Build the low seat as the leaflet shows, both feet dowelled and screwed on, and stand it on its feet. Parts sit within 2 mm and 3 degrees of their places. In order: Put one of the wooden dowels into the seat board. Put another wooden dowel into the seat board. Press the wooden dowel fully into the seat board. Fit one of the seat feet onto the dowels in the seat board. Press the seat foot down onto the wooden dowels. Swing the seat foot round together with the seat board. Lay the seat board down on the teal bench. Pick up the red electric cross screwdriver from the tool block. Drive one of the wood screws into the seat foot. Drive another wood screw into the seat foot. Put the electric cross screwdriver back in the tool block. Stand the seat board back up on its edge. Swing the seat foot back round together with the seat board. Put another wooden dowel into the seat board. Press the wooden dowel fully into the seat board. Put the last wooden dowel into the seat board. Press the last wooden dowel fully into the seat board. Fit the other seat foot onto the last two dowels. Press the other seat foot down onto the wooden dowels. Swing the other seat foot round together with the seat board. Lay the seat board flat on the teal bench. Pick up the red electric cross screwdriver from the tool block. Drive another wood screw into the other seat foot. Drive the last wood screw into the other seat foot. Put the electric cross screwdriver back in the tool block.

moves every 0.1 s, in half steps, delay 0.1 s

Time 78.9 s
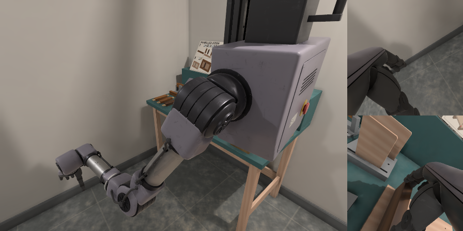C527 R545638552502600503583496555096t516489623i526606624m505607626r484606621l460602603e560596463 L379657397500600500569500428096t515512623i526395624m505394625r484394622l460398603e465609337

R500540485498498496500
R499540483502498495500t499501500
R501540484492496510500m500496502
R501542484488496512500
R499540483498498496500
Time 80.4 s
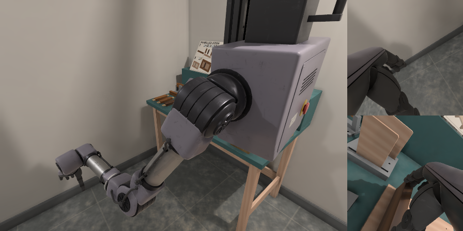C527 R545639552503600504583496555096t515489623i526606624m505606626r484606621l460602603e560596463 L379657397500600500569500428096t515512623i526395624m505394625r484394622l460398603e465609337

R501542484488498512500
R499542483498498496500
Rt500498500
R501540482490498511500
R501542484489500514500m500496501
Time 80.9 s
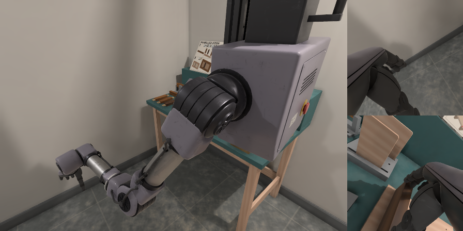C527 R545639553503600503583496556096t515488623i526606624m505606626r484606621l460602603e560596463 L379657397500600500569500428096t515512623i526395624m505394625r484394622l460398603e465609337

R501542482499500498500
hold
R501540484488498512500m500495502
hold
R501540482497498499500t500502500
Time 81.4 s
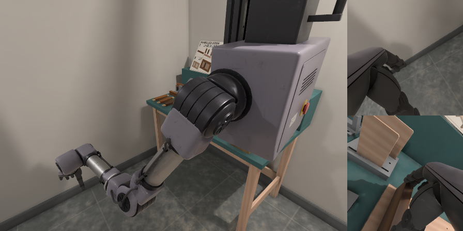C527 R545639552501600503583497556096t515487623i526606624m505607625r484606621l460602603e561596463 L378657397500600500569500428096t515512623i526395624m505394625r484394622l460398603e465609337

R498540481500498496500
R501540482490498511500
R501540484487500515500t499504501
R501540482497500499500t499503501
R499540483501498493500t500501501
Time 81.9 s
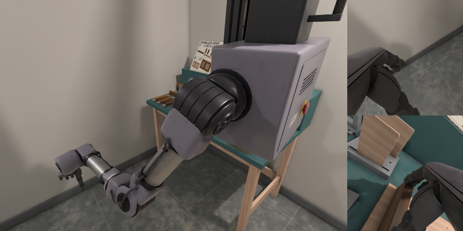C527 R545639552501600502583498555096t515489623i526606624m505608624r484606621l460602603e561596464 L378657397500600500569500428096t515512623i526395624m505394625r484394622l460398603e465609337

R501540482490498511500
R501542482487498515500
R501542482499498498500t500501500
R498542481501498493500m500493503
R501540482490500511500t500501500
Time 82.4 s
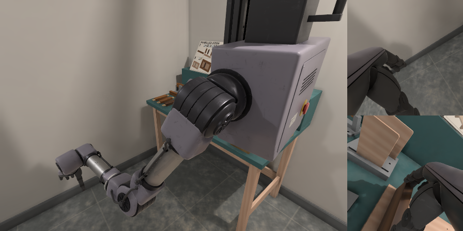C527 R545639553503600504583495556096t515487622i526606624m505605626r484606621l460602603e560597463 L379657397500600500569500428096t515512623i526395624m505394625r484394622l460398603e465609337

R501540484487500515500m500495502
R501540482497498497500t500501500
R498542481501498493500
R501540482490498511500t500501501
R502542481487498515500t500502501
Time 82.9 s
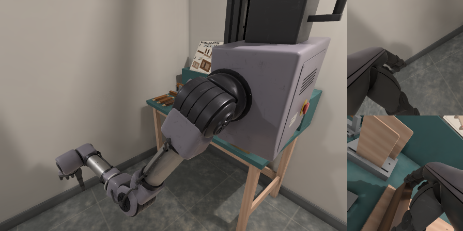C527 R545639553503600504583496556096t515487622i526606624m505606626r484606621l460602603e560596463 L379657397500600500569500428096t515512623i526395624m505394625r484394622l460398603e465609337

R501542482497500499500
R498542481502500495500
R501542482490498511500
R502542481487498515500
R501542482497500499500
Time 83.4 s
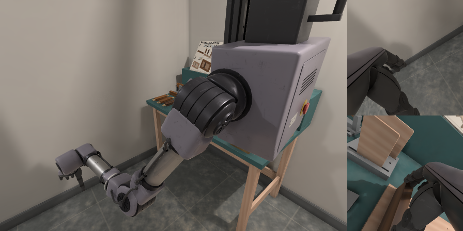C527 R545639552501600503583497556096t515487623i526606624m505607625r484606621l460602603e561597463 L378657397500600500569500428096t515512623i526395624m505394625r484394622l460398603e465609337

R498544481500500496500
R501542482488498512500
R502544481487498515500t501503501
R501544482497498499500
R498544481500498496500t501500500m500494503
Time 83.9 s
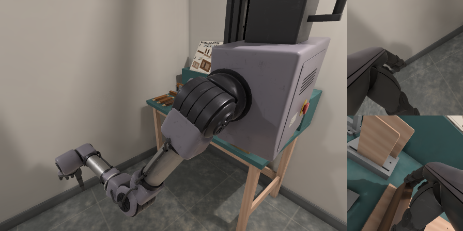C527 R545639553501600502583498556096t515488623i526606624m505607624r484607621l460602603e561596464 L378657397500600500569500428096t515512623i526395624m505394625r484394622l460398603e465609337

R501544482488498512500
R502544481484500518500
R501544482491500509500t501502501m500495503
R500546480496498500500t500501500
R500544480496498502500
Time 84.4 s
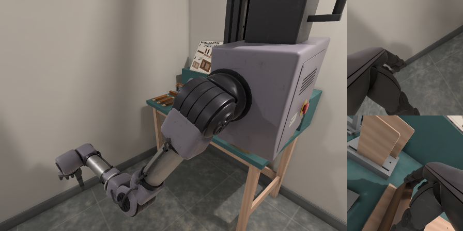C527 R544640553502600503583497555096t516488623i526606624m505607624r484606621l460602603e561596464 L378657397500600500569500428096t515512623i526395624m505394625r484394622l460398603e465609337

Rt499501500
Rm500495503
hold
Rt499502501
R502544481493498508500
R503544483488498512500t499502501
R503546483487498515500t499502500
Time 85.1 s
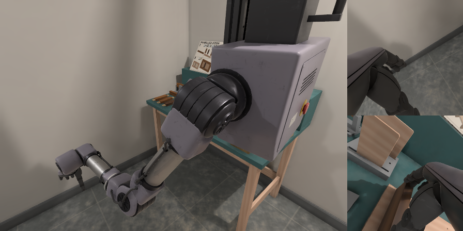C527 R544640553502600503583496555096t515487623i526606624m505607625r484606621l460602603e560597463 L378657397500600500569500428096t515512623i526395624m505394625r484394622l460398603e465609337

R501546482495498503500
R500546480501498493500
R501546482493498508500
R502546481486498517500
R502546479494498505500t500503500m500496502
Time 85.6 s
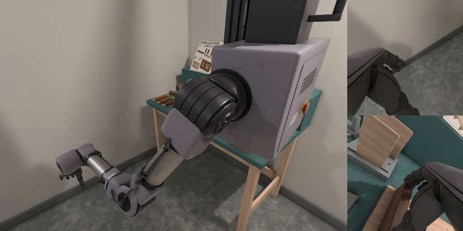C527 R545639553502600503583496555096t515487622i526606624m505606626r484606621l460602603e560596463 L379657397500600500569500428096t515512623i526395624m505394625r484394622l460398603e465609338

R500548480501498493500t500502500
R501546482492498506500t501501501
R502548481484498518500t501502501
R502548481490498511500t501502501
R502548481496498502500
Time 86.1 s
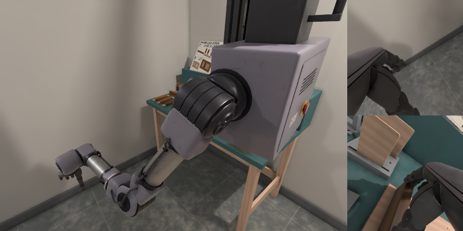C527 R544639553500600502583499555096t515489623i526606624m505607624r484606621l460602603e561596464 L378657397500600500569500428096t515512623i526395624m505394625r484394622l460398603e465609337

R500548480496498500500t500499500
hold
Rm500497503
hold
R502544479t500507502i500498501m500495502r500497500l500499501
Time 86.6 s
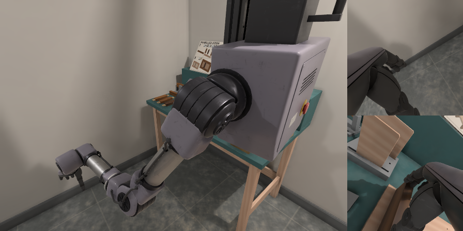C527 R545640553503600503583496555096t515488623i526606624m505606625r484606621l460602603e560596464 L378657397500600500569500428096t515512623i526395624m505394625r484394622l460398603e465609337

R502538481t500510501i499495501m500493500r501494500l501496502
R503530483t500511501i499491501m500490500r501491500l501494503
R502518486t500513501i499490500m500487500r501490500l502493503
R503498488t500516502i499493499m500484502r501489500l501494503
R503464492497498499500t499516501i499493499m500484502r501489500l502493502
